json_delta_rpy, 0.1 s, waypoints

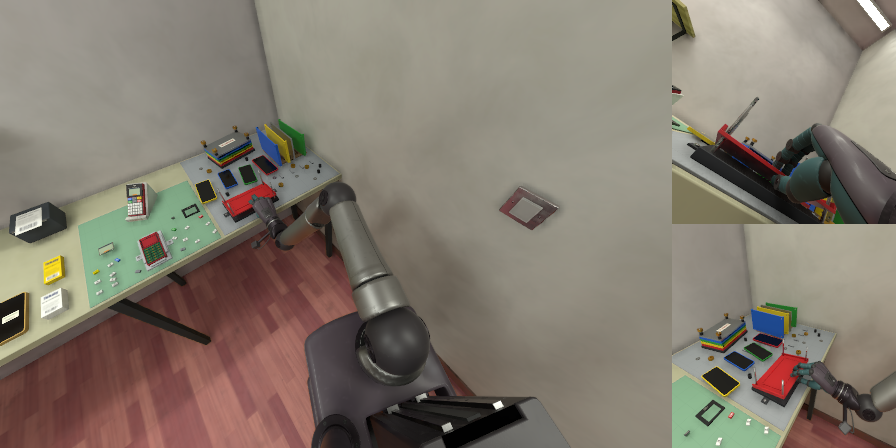R 734 283 892, 85 32 -41, 38 16 91, 2, tips 16 36 125, 24 53 125, 6 54 125, -10 43 56, -22 42 51. Base. Camera 15 134 1598, 58 -17 -80, -28 -96 0

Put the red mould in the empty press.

{"arm": {"position": {"x": -0.8, "y": -0.2, "z": -2.8}, "rotation": {"roll": -0.5, "pitch": 1.6, "yaw": 0.0}, "grip": 0.01, "thumb": {"thumb_x": 0.8, "thumb_y": 10.6, "thumb_z": -3.1}, "index": {"index_x": 0.0, "index_y": -0.8, "index_z": 0.0}, "middle": {"middle_x": -0.5, "middle_y": -5.3, "middle_z": -2.2}, "ring": {"ring_x": -0.3, "ring_y": -0.5, "ring_z": -0.2}, "little": {"little_x": 0.7, "little_y": -0.8, "little_z": 0.7}}, "base": {"forward": 0.1, "left": 0.0, "turn_left": 0.0}}
